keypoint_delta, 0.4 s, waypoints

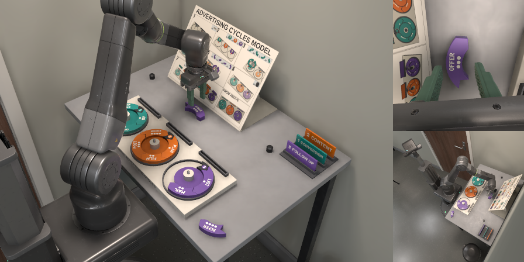R -2 966 1206, 0 100 -1, -71 0 -71, 46. Base. Camera 1040, 0 68 73, 100 0 0

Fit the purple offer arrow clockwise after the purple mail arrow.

R501509512505499495493499508 B500500500
